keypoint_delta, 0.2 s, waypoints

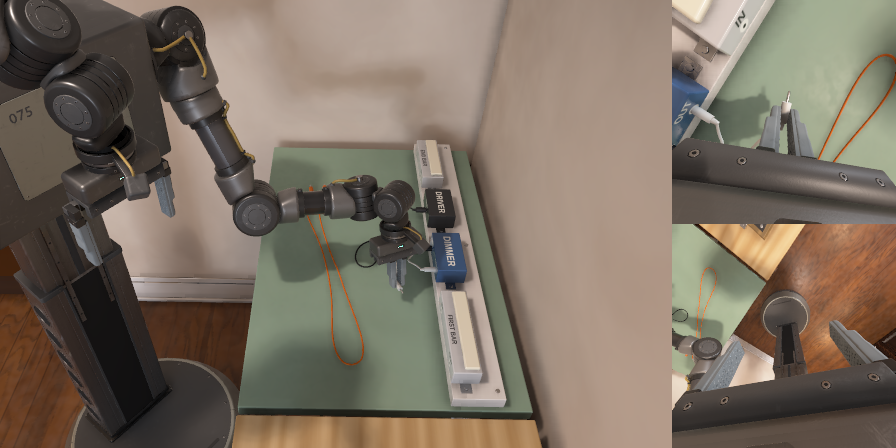R -265 559 569, 0 100 0, -63 0 -78, 110. L 162 1030 894, 10 97 -24, -92 0 -39, 10. Base. Camera 1107, 1 69 72, 100 -2 0

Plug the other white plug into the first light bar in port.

R500500500 L500496474529501507504501510 B500500500
